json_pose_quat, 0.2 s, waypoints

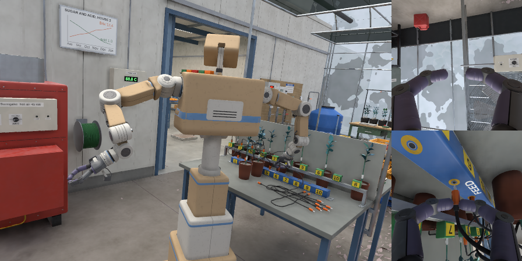R 190 -604 83, 60 -5 -80, 16 98 6, 7, tips 0 -13 131, 0 10 131. L -276 680 212, -18 84 -51, -98 -21 0, 25, tips 0 21 130, 0 -20 131. Base. Camera -1285 517 625, 94 -30 -18, -29 -95 9
{"right": {"position": [0.190, -0.604, 0.083], "rotation": [0.317, 0.087, 0.944, 0.003], "gripper": 0.007, "thumb": [0.000, -0.013, 0.131], "index": [0.000, 0.010, 0.131]}, "left": {"position": [-0.276, 0.680, 0.212], "rotation": [0.311, -0.675, 0.545, 0.388], "gripper": 0.025, "thumb": [0.000, 0.021, 0.130], "index": [0.000, -0.020, 0.131]}, "base": [0.000, 0.000, 0.000]}

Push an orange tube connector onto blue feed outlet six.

{"right": {"position": [0.191, -0.605, 0.080], "rotation": [0.310, 0.086, 0.947, -0.002], "gripper": 0.000, "thumb": [0.000, 0.000, 0.122], "index": [0.000, -0.009, 0.119]}, "left": {"rotation": [0.311, -0.674, 0.546, 0.388], "thumb": [0.000, 0.021, 0.131], "index": [0.000, -0.021, 0.131]}}
